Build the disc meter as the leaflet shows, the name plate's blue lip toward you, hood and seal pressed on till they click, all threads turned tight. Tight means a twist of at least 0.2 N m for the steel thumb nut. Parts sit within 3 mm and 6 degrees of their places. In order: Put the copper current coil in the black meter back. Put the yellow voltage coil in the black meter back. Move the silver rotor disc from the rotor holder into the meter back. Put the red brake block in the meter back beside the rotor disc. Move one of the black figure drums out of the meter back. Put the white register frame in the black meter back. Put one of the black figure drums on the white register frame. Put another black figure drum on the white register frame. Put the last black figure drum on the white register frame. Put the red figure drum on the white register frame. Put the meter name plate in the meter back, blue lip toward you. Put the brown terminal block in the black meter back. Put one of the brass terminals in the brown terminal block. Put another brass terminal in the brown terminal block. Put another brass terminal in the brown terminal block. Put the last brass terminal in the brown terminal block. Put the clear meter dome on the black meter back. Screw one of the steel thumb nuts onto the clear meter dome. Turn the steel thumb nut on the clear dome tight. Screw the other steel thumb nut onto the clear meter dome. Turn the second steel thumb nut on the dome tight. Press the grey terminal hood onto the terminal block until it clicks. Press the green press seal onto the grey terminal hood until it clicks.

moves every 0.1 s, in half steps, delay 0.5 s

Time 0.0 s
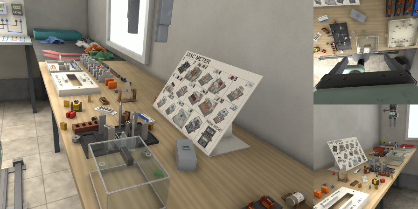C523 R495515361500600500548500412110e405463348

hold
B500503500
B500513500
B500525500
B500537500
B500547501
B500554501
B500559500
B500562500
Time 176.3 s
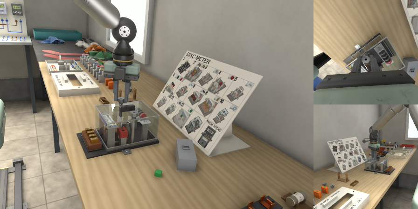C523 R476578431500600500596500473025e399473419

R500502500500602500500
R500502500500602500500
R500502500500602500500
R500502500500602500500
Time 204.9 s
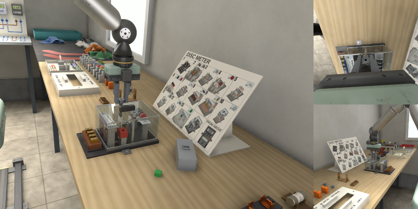C523 R476579431500600500595500531023e400473416

R500498500500602500500
R500498500500604500500
R500498500500604500500e493504529
R500498500500602500500
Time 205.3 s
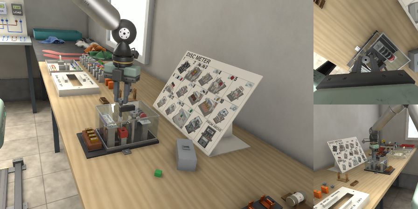C523 R476579431500600500589500455023e400473420

R500498500500602500500
R500498500500602500500
R500498500500602500500
R500498500500602500500
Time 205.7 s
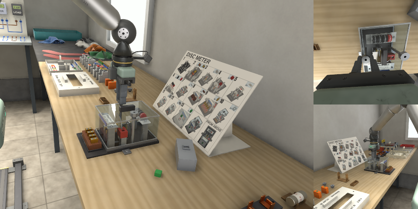C523 R476580431500600500530500405023e399474425

R500498500500604500500
R500498500500600500500
R500498500500590500500
R500498500500576500500
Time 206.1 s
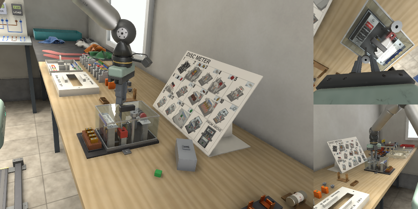C523 R476580431500600500453500412023e398475430

R500498500500562500500
R500498500500548500500
R500498500500530500500
hold
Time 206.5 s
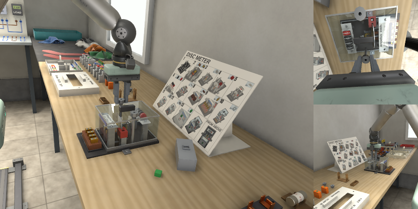C523 R476580431500600500403500477023e397476436

hold
R500498500500504500510
hold
hold
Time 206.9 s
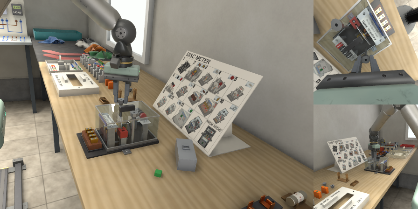C523 R476580431500600500401500511023e397477438

hold
R500498500
R500482500500498500500
R502466498500494500500
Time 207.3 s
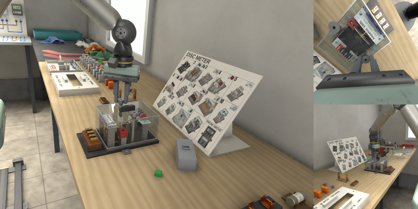C523 R476579431500600500401500512033e397477438

R513466490500486500500
R528476483500476500496
R547490468500460500500
R562500458500446500500
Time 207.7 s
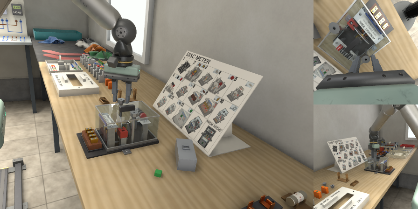C523 R476578431500600500401500512033e396476438

R571504451500440500500
R573504451500438500500
R571510451500438500500
R571516453500440500500
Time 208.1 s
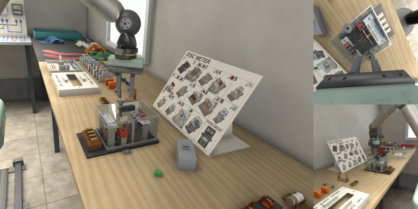C523 R482572427500600500400500493029e399477435

R571522453500440500500
R569528454500440500500
R569536454500440498500
R567542454500442498500
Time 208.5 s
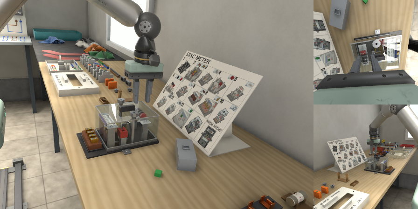C523 R498573416500600500415500448029e414485429

R563544456500444500500
R560540461500448500500
R550534466500456498500
R541528473502464498500
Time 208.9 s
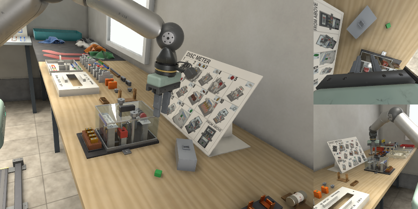C523 R514580405500600500447500415029e428496420

R528520483502476500500
R519512488500486500500
R509504495500492498500
R502502498
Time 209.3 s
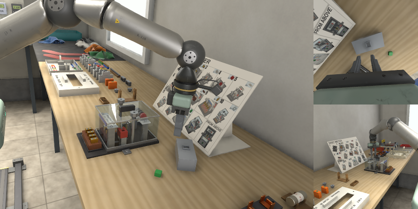C523 R527588396500600499484499401029e439511411

hold
hold
hold
hold
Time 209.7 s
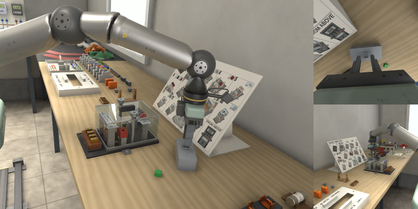C523 R531591393500600500498500400029e443518407

hold
R500502502
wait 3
R500512498
R502524498
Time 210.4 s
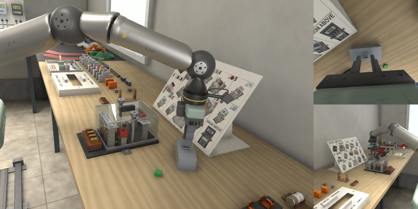C523 R531592393500600500498500400029e443518407

R502524500498500502500
R500516500
R500508500
hold
hold
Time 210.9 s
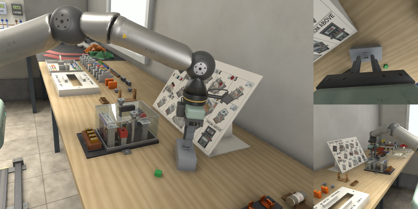C523 R531594393500600500498500400029e443519407

R498500500500500500480
hold
R500500500
hold
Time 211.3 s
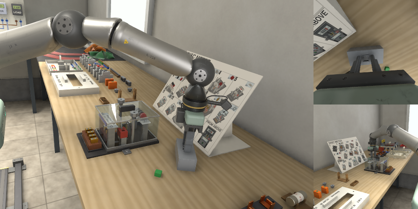C523 R531597393499600499498499400029e444521408

hold
hold
R498476500
R492448501500498500500
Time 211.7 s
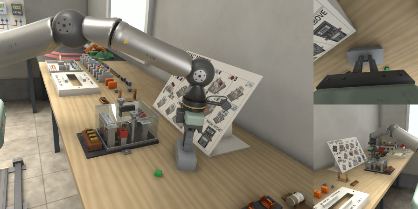C523 R531597393499600499498499400018e444520408

R470424506500494500500
R449412508500490500500
R433402510500486500500e438400523
R425404511500484502500
R415422512498482502500
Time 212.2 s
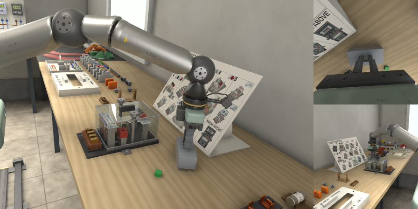C523 R531591393499600500498500400018e443517408

R403440512498480500500
R391464515500478500500
R383484516500478502500
R381496518500476502500
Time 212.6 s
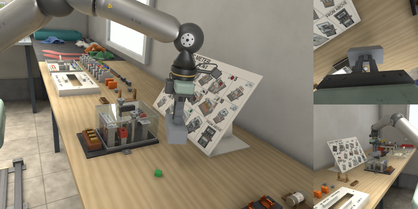C523 R517571396500600500508500400018e429496412

R381500518500476502500
R383506518500476502500
R389512517500478502500
R409520513500482502500
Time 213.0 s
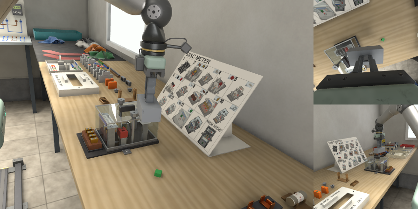C523 R490562399500600499526499404018e408477414

R432528508500486502500
R461552507500492502500
R484574504500496500500
R496580500
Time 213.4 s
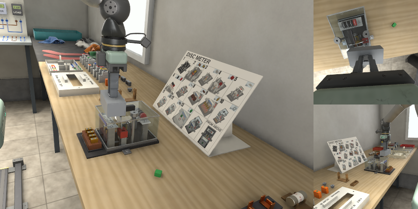C523 R467564403500600499542499409018e386466411

R498572500
R500554500
R502534500
R500516498
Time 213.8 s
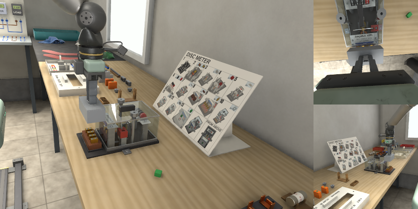C523 R457575404500600499548499412018e383466411

hold
hold
hold
hold
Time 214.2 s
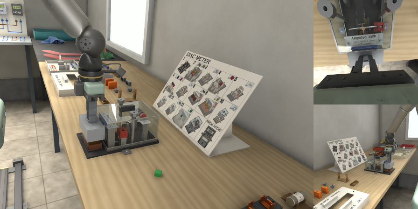C523 R457588404500600499548499412018e390468412

R500502502
R500506502
R500510500
R500512500
R500512500
R500510500
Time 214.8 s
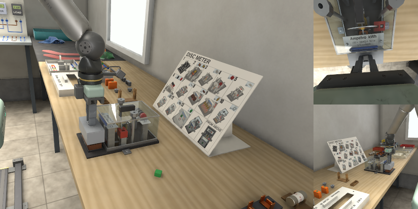C523 R457588404500600499548499412018e391468412

R500510500
R500510500
R500510500
R500510500
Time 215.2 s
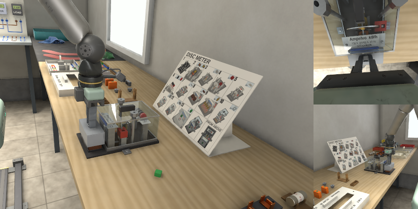C523 R457591404500600499548499412018e393469413

R500512502
R500512502
R500510500
hold
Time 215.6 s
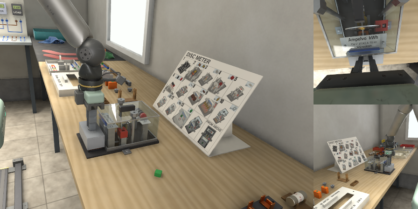C523 R457593404500600499548499412018e394470413

R500500500
hold
hold
hold
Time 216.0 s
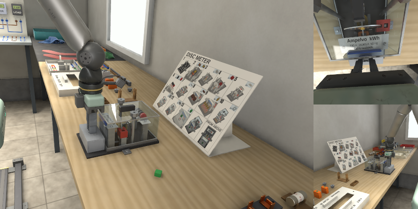C523 R457595404500600500548500412018e396471413

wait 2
R500504500
R500506500
R500510500
R500512500498500502500
R500516500
R500518500
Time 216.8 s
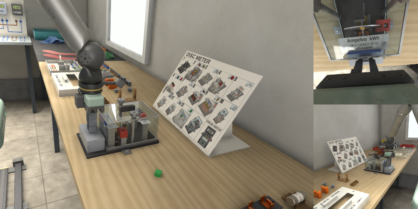C523 R457595404500600499548499412018e396470413

R500520500
hold
hold
R500522500
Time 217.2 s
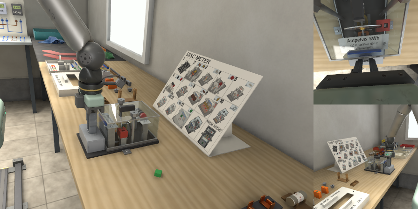C523 R457595404500600499548499412018e396471413

R500524500
R500528500
R498530500
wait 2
R500514500
R500504500500500500510
R500500500500500500508
hold
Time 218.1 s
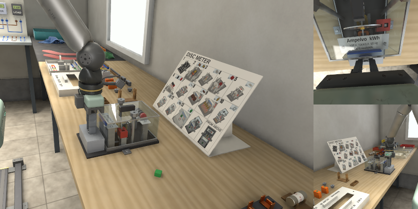C523 R457596404500600499548499412018e396471413

hold
R500496500
R502474500
R506450497500502500500
R517432490500508498500
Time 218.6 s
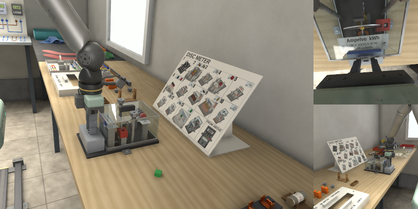C523 R457595404500600499548499412026e396471413

R532426482502514496500
R551444470503522494500
R570472459503530494500
R589492449503538492500
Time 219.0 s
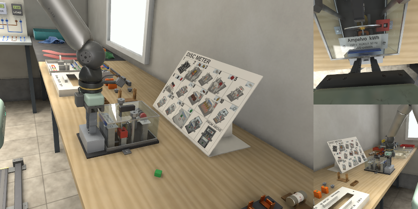C523 R457591404500600499548499412026e392469413

R600504442503544488500
R598526442503542488500
R590550447501540488500
R586564447501538488500
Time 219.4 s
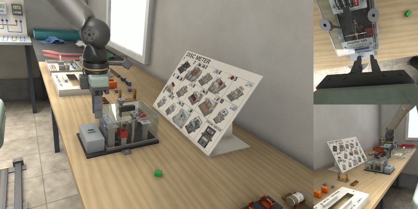C523 R468578398504600501532499405026e392469411

R585568450499536488500
R573562455499532490500
R556552465499524492500
R537538475499516494500
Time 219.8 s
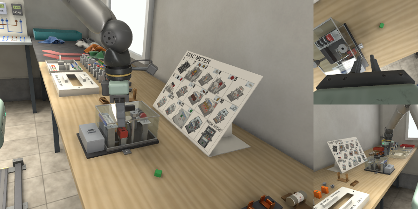C523 R487581386511599500505500400026e409478410

R525526487498510496500
R511512495
R504504498500502498500
hold
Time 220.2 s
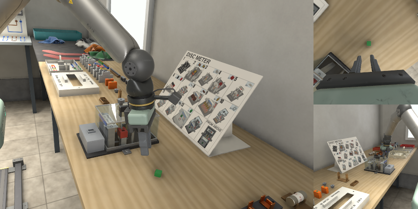C523 R504595376518598496479500402026e424490407

hold
R500516502
R500532500
R500534500
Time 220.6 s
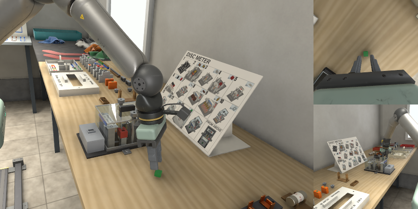C523 R509599373520598494472500404026e427494407

R498524500
R498512500
hold
hold
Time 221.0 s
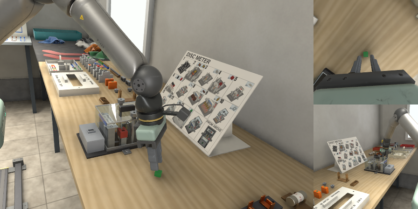C523 R509602374520598494472500404026e428495407

R500500500500500500482
hold
hold
hold
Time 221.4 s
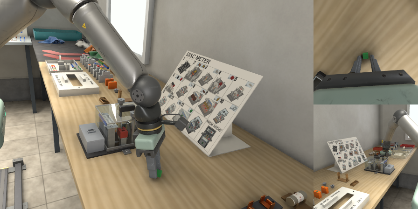C523 R509606373520598494472500404026e430496407

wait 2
R498478502500500502500
R494454503501502506500
R477448511506510517500
R458454519512516531500
R443452529515522541500
